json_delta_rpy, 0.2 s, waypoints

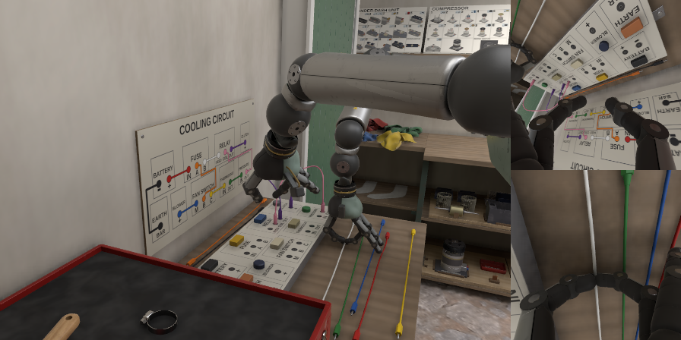R 451 -35 13, -8 0 -100, -99 7 8, 0, tips 0 -9 128, 23 92 138, 0 6 131, -23 92 138. L 603 231 236, 28 -48 -83, 78 62 -9, 24, tips 0 21 145, 23 -102 129, 0 -20 147, -23 -100 131. Base. Camera 381 1023 544, 29 -91 -29, -95 -30 1

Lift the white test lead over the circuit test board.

{"right": {"position": {"x": -4.8, "y": 0.5, "z": 16.0}, "rotation": {"roll": 0.0, "pitch": 0.1, "yaw": 0.0}, "thumb": {"thumb_x": 0.0, "thumb_y": 6.9, "thumb_z": -4.2}, "index": {"index_x": 0.0, "index_y": -3.5, "index_z": 2.2}, "middle": {"middle_x": 0.0, "middle_y": -12.3, "middle_z": -8.2}, "ring": {"ring_x": 0.0, "ring_y": -6.8, "ring_z": 3.9}}, "left": {"position": {"x": 0.1, "y": 0.0, "z": -0.2}, "thumb": {"thumb_x": 0.0, "thumb_y": 0.1, "thumb_z": 0.0}, "index": {"index_x": 0.0, "index_y": -0.2, "index_z": -0.1}, "middle": {"middle_x": 0.0, "middle_y": 0.4, "middle_z": 0.0}, "ring": {"ring_x": 0.0, "ring_y": -3.1, "ring_z": -3.0}}}
